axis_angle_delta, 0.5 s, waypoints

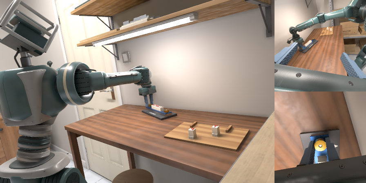R 588 -380 948, 1 0 -100, 72 -69 1, 27. L 446 104 1212, -23 -95 -20, -85 29 -43, 110. Base. Camera -672 -671 1266, 95 27 -17, 25 -96 -15

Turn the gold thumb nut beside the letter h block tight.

right position: -0.2 0.0 0.1; rotation: -0.03 0.09 -1.00 5.7; gripper: 3.7
left position: -0.1 0.0 0.0; rotation: -0.03 -1.00 -0.03 0.1
base: 0.0 0.0 0.0
